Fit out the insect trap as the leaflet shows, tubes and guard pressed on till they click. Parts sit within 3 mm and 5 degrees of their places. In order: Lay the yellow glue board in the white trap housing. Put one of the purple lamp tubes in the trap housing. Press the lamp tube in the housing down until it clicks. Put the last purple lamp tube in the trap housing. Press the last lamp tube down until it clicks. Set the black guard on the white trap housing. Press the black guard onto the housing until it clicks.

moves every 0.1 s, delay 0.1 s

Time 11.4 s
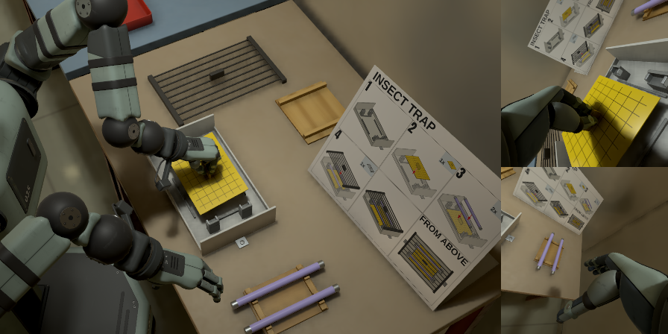C555 R472738362500600501600500497080t513490603i518589604m503590605r489590602e398690319 L476782450507599513405511472000t513469605i518455606m504456605r489461602e433686473

L501513500
L500512500i499508498
L499511500499500499500
L499509501
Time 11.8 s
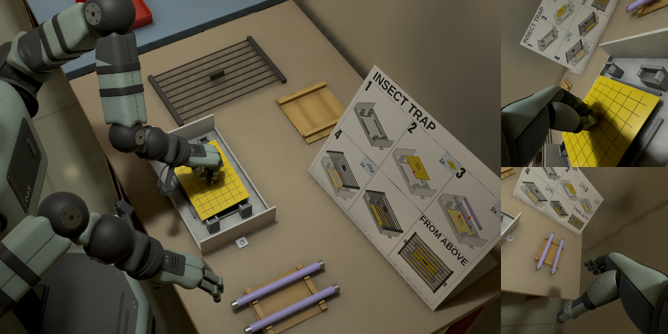C555 R472738362500600501600500497080t513490603i518589604m503590605r489590602e398690319 L477788450507599512404510473000t513469605i518455606m504456605r490461602e436690472

L498506499500500500500
L498503497
L497503497498500501500
L498504499496500502500
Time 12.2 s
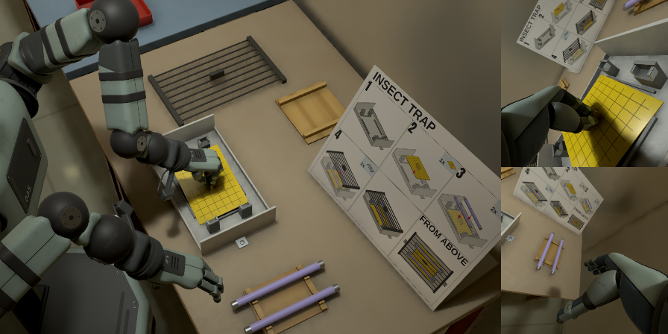C555 R472738362500600501600500497080t513490603i518589604m503590605r489590602e398690319 L477791449508599511404510473000t513470605i518457606m504457605r489461602e437692470

L499504501495500502500
L500505502494500502500
L500505502494500503500
L500505503495500503500
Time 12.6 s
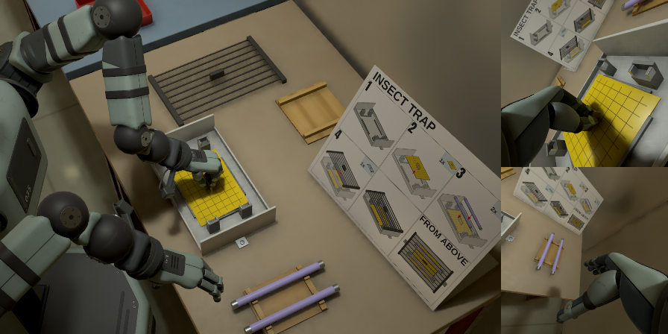C555 R472738362500600501600500497080t513490603i518589604m503590605r489590602e398690319 L477792449505600504404506472000t513470605i518457606m504457605r490461602e439692475

L499503503
L499501503
hold
Li499505498r500501500
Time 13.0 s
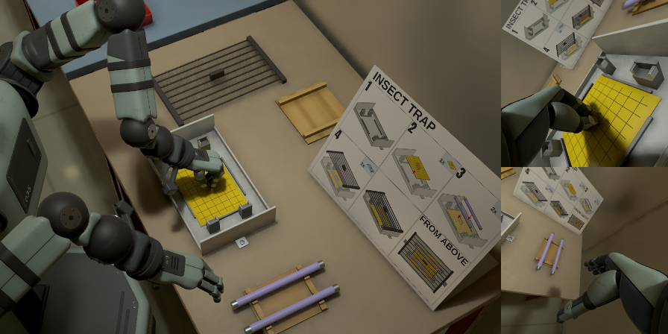C555 R472738362500600501600500497080t513490603i518589604m503590605r489590602e398690319 L477794449502600500404502472000t513470605i518457606m504457605r490462602e439693479

L499500502499500500500
hold
hold
hold
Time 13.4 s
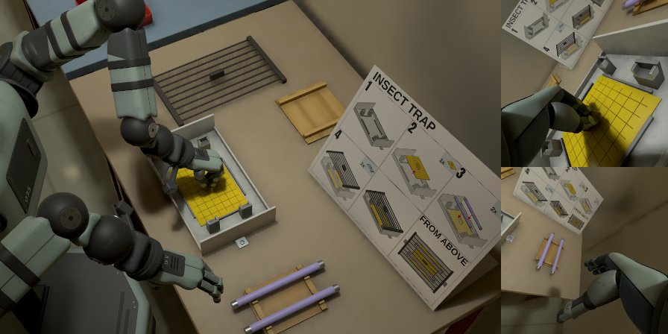C555 R472738362500600501600500497080t513490603i518589604m503590605r489590602e398690319 L477794449502600499404501472000t513470605i518457606m504457605r489461602e439693479

R504504502500503500500t500502501i500498501m500498500r500498500 Lt500492498i499504499
R510509504500507500500t500505501i500495501m500495500r500495500 Lt500497499i500501500r500501500
R516514506500510500500t500508501i500492501m500492500r500492500 Lt500501500i500499500r500499500
R520516507500512500500t500510500i500490500m500490500r500490500 Lm500499500
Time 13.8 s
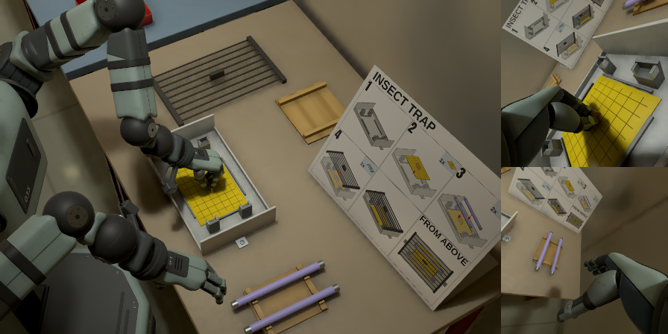C555 R475740362500600501600500493080t513492604i518587605m503588605r490588602e400689321 L477794449502600499404502472001t513470606i518456606m504457605r489461603e439693479

R524520508499514500500t500511500i500490500m500489500r500489500 Lt500501500i500499500m500498500r500498500
R527522508499516499500t500511500i500490500m500488500r500489500 L499498501i500498501
R528524509500517499500t500511500i500489500m500488500r500489500e531495534 L499489501t500502500i500495501m500496500r500496500
R528524509500517500500t500506500i500497500m500499500r500494500e532497537 L499479501t500505499i500489500m500493500r500492500
